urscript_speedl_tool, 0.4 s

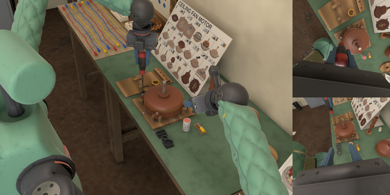R 151 718 825, -34 64 69, 90 0 44, 46. L -18 745 1093, 0 100 1, 97 0 -24, 29. Camera 963, 0 65 76, 100 1 0

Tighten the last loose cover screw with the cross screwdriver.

speedl(in_tool([-0.001, -0.001, -0.001, 0.00, 0.00, 0.00]), a=5) # right
rq_move(147) # right
speedl(in_tool([-0.001, -0.001, 0.024, -0.01, 0.01, -0.62]), a=5) # left
rq_move(255) # left
